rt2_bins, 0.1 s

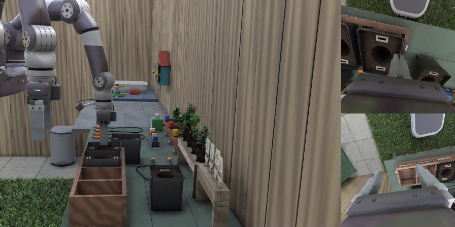R 273 -448 262, 0 1 -100, 0 100 1, 94. L 414 -33 118, 2 -4 -100, 0 100 -4, 3. Base. Camera 454 -1405 495, 15 97 -19, 99 -14 4

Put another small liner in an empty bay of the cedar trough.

0 128 128 128 128 128 128 0 128 128 128 128 128 128 193 128 128 128
